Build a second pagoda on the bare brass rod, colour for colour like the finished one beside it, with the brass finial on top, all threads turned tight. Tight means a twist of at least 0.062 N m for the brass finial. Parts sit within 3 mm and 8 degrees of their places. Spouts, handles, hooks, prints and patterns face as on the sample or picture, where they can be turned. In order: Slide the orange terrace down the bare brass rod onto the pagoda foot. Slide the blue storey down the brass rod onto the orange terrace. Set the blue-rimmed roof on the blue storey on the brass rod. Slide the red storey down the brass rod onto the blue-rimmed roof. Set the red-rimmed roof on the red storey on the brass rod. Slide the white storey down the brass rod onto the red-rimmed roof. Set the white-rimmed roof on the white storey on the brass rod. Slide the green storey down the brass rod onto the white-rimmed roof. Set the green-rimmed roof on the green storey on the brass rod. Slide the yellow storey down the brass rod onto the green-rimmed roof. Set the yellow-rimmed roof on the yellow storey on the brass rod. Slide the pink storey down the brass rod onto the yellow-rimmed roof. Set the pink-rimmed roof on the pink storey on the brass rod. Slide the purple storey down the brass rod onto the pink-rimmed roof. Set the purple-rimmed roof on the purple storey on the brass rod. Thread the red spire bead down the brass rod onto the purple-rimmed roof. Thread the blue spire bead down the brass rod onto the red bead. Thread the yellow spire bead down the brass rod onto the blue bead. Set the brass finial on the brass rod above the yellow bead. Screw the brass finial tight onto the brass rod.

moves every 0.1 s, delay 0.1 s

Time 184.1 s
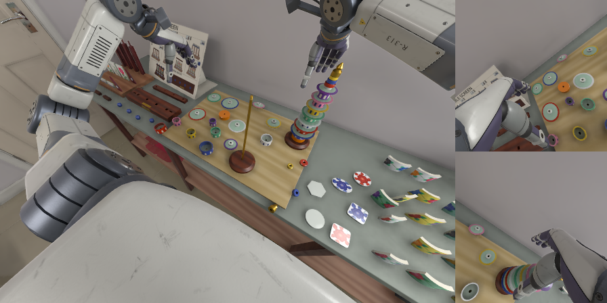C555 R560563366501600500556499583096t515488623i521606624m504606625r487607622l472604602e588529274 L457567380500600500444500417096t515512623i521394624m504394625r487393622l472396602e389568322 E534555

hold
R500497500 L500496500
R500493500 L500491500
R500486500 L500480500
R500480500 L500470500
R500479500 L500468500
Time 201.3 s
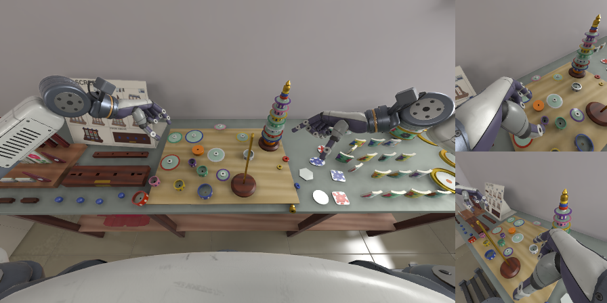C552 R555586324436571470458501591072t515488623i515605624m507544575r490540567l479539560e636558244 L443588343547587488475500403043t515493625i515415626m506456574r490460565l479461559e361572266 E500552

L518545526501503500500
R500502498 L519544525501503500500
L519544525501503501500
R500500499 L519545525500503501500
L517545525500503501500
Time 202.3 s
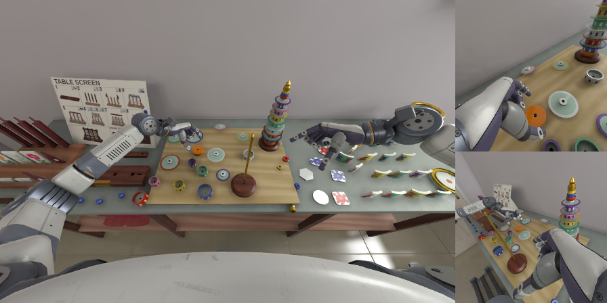C552 R555590320434567466454500589072t515488623i515605624m507544575r490540567l479539560e636556242 L459632364544588483465499406049t515497624i515410626m506456574r490460566l479461560e382595282 E500552

L500509501
hold
hold
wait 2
L500500500
hold
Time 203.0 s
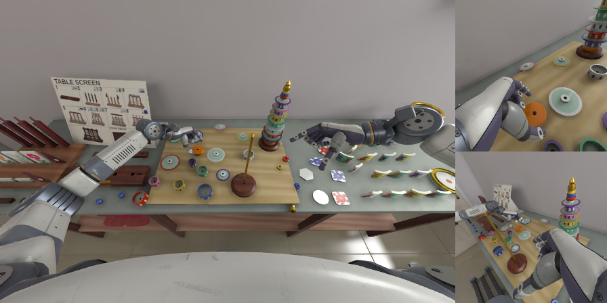C552 R555590320434567466454500589072t515488623i515605624m507544575r490540567l479539560e636556242 L459637365545588483465500406049t515497624i515410626m506456574r490460566l479461560e383597282 E500552

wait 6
L500505500t500497500i500502500
L500510500t500495500
L500515500t500490500i500507500m500500498r500500498l500500498
L500514500t500497500i500502500m501500500r499500500l501500500
L500512500t500493500i500507500m500500499r500500499l500500499
L500508500t500496500i500504500m500500501r500500501l500500501
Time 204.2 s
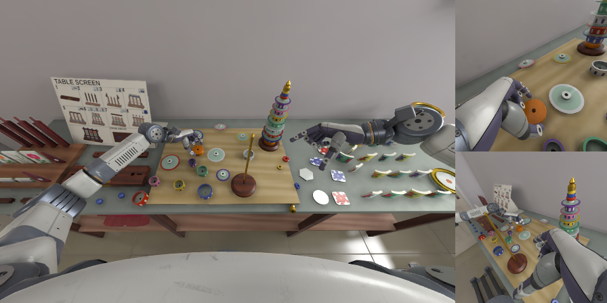C552 R555590320434567466454500589072t515488623i515605624m507544575r490540567l479539560e636556242 L459641365545588483465500406039t515489624i515415626m506456573r490460565l479461559e384599281 E500552

Li500504500
Lt499500500i500501500
Lt500495500i500507500m500500499r500500499l500500499
Lt501489499i501512499m500500497r500500497l501500497
Lt501486498i501514498
Lm500500497r500500497l501499497
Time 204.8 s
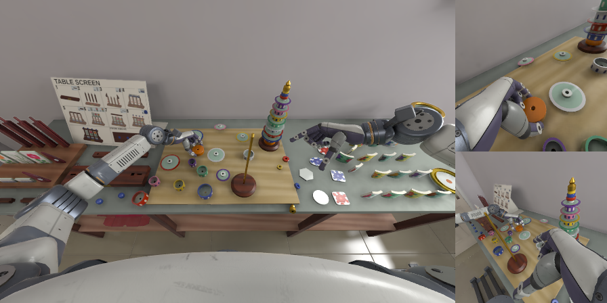C552 R555590320434567466454500589072t515488623i515605624m507544575r490540567l479539560e636556242 L459643365545588483465500406033t516486624i515420626m506456572r490460564l479461557e385600281 E500552

Lt501484498i501515498m500500497r500500497
Lm500500497r500500497l500500498
L500499500m500500497r500500497l500500498
L500494500
L501486500m500500497r500499497l500499498
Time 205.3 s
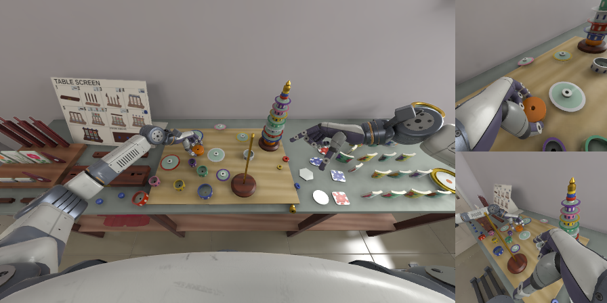C552 R555590320434567466454500589072t515488623i515605624m507544575r490540567l479539560e636556242 L459643365544588483465500406033t516486624i515420625m506456567r490460560l479460554e385600281 E500552

L504474498500501500500
L508465493500503500500m500500497l500499498
L516457487500505500500m500499498r499499499e494485507
L522454482500507500500
L526453479500508500500
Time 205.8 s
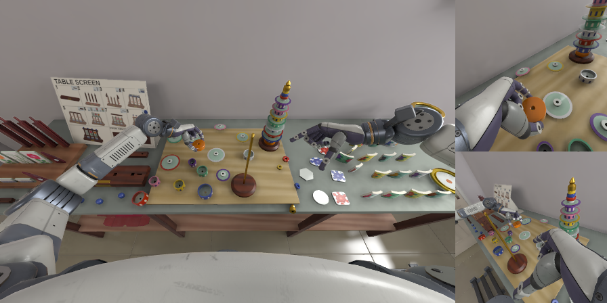C552 R555590320434567466454500589072t515488623i515605624m507544575r490540567l479539560e636556242 L464628361544588481461500408033t516486624i515420625m506456563r490459557l478459551e383596282 E500552

L526452478500508500500m500500499r500499499l500499499
L527452478500508500500
L526452479500508500500
L526452479499508500500
L526452479499508500500
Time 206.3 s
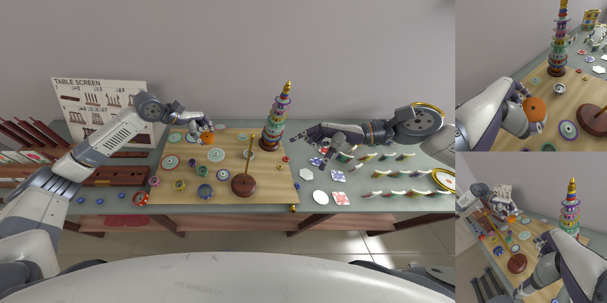C552 R555590320434567466454500589072t515488623i515605624m507544575r490540567l479539560e636556242 L476605351540588476449500414033t515486624i515420625m506455562r490458556l478458551e384589289 E500552

L526453479500508500500
L527452479500508500500
L527452479500508500500
L527452479499508499500e519476525
L527452478500508499500
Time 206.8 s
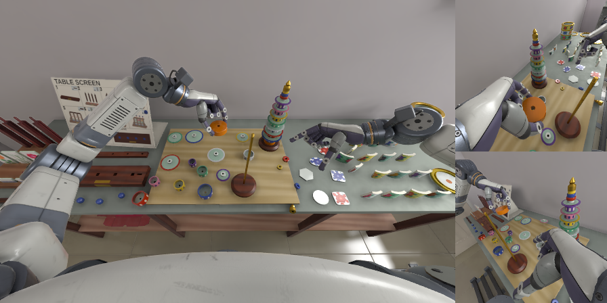C552 R555590320434567466454500589072t515488623i515605624m507544575r490540567l479539560e636556242 L489581340537588471438500421033t516486624i515420625m506455562r490458556l478458550e391581300 E500552

L527453478500508500500
L530458475500508500500
L533466472499506500500
L536480470
L534495472500501500500
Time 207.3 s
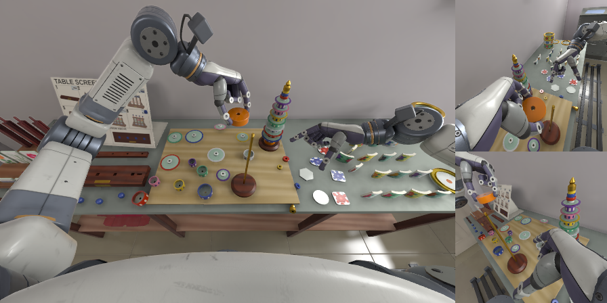C552 R555590320434567466454500589072t515488623i515605624m507544575r490540567l479539560e636556242 L502562329533588466429500429033t516486624i515420625m506455562r490458556l478458550e403569312 E500552

L524507480
L511511490
L502509497
hold
L500500500
